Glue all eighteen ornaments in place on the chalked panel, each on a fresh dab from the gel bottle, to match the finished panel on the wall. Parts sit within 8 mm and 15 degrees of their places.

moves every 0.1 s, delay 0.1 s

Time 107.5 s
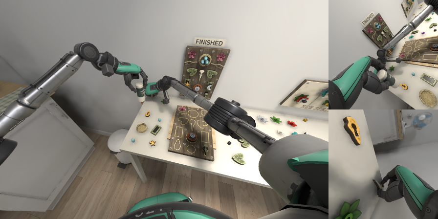C547 R480621399495582558400500491009t514528625i515562626m506544568r490541561l479540555e549566306 L472573353515598511422518440028t515475624i524432625m506432625r490457556l478458551e403558269 E488542

R500501500
hold
Rt502505499i501496499
Rt500502500i500499500
Rt500499500i500501500
Rt500499500i500501500
Rt501498500i500502500
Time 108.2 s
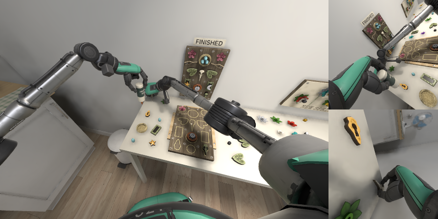C547 R480621399495582558400500491011t514528625i515563627m506544568r490541561l479540555e549566306 L472573353515598511422518440028t515475624i524432625m506432625r490457556l478458551e403558269 E488542

Rt501498500i500503500
Rt500495499i499508499m500500501r500500501l500500501
Rt500492500i499513499m500500502r500500502l500500502
Ri500513499m500500502r500499503
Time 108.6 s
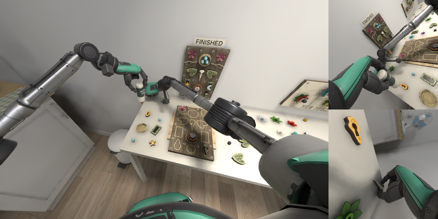C547 R480621399495582558400500491015t514525625i515565626m506544568r490541561l479540555e549566305 L472573353515598511422518440028t515475624i524432625m506432625r490457556l478458551e403558269 E488542

Rt501496500i500506499m500500502r500499503l500500502
Rt502498500i500499500m500500504l500500502
Ri500497500r500500502
Rt502499500 Lt502491498
